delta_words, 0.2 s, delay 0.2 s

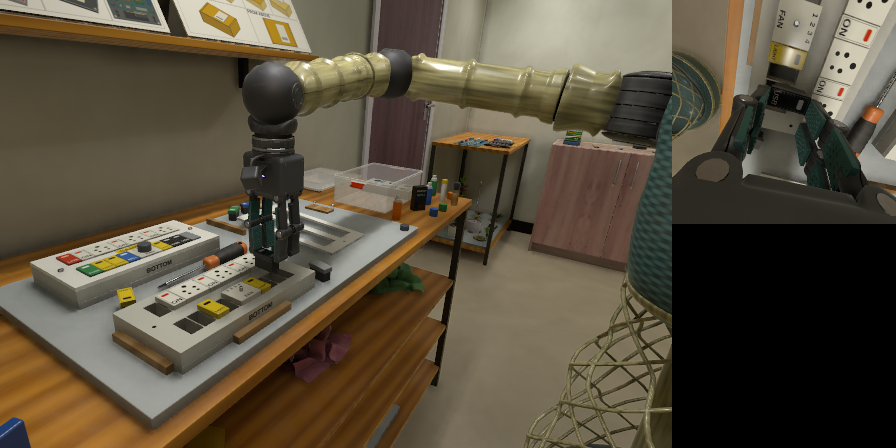R -88 255 604, 0 100 1, -83 0 56, 41. Base. Camera 1138, 2 34 94, 100 -5 0

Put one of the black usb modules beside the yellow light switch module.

R right 1 down 5 near 19 ccw 1 close 9 B500500500
